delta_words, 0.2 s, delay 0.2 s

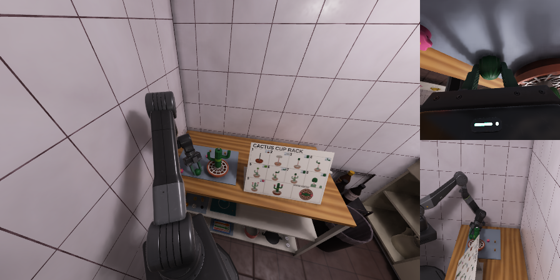R -83 755 569, 31 87 -39, 79 0 62, 41. Camera 1542, 0 65 76, 100 0 0

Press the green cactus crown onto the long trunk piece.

R up 11 away 1 tipaway 0 close 10
